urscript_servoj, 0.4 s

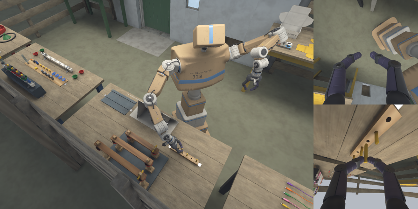R joints 71 47 -83 60 -58 20 -58, 501 -330 953, 22 50 -83, -94 34 -4, 5, tips 0 -11 146, 0 10 146. L joints 145 35 -117 126 -73 37 -127, 308 262 1204, 2 4 -100, -53 -85 -5, 20, tips 0 19 146, 0 -18 147. Torso joints 617. Base. Camera 986 -619 2200, -60 15 -79, 29 96 -4
servoj([1.2447, 0.8264, -1.4493, 1.0443, -1.0062, 0.3480, -1.0047]) # right
rq_move(244) # right
set_thumb([0.000, -0.011, 0.146]) # right
set_index([0.000, 0.010, 0.146]) # right
servoj([2.5296, 0.6177, -2.0502, 2.1939, -1.2730, 0.6520, -2.2181]) # left
rq_move(214) # left
set_thumb([0.000, 0.019, 0.146]) # left
set_index([0.000, -0.018, 0.147]) # left
set_torso([0.617])
set_base([0.000, 0.000, 0.0000])

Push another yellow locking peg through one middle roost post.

servoj([1.3466, 0.9323, -1.4719, 1.2834, -1.0404, 0.1271, -1.0648]) # right
rq_move(255) # right
set_thumb([0.000, -0.004, 0.143]) # right
set_index([0.000, -0.001, 0.142]) # right
servoj([2.5293, 0.6177, -2.0506, 2.1931, -1.2729, 0.6518, -2.2189]) # left
rq_move(213) # left
set_index([0.000, -0.019, 0.147]) # left
set_base([0.000, 0.000, -0.0005])
